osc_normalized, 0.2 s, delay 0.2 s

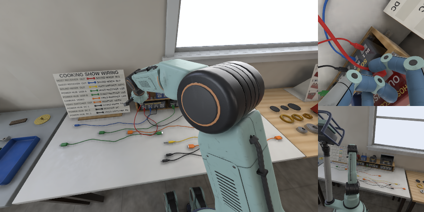R 577 247 126, 43 5 -90, 90 11 43, 15, tips 0 28 102, 10 -1 129, -7 -4 128. Base. Head -8 45. Camera 59 199 596, 70 -10 -71, -14 -99 0

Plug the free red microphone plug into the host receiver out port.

[0.030, -0.002, -0.001, 0.003, 0.025, -0.082, 0.99, 0.000, 0.000, 0.000, 0.005, 0.005, 0.008, 0.000, 0.000, 0.000, 0.000, 0.000, 0.000, 0.000, 0.000]
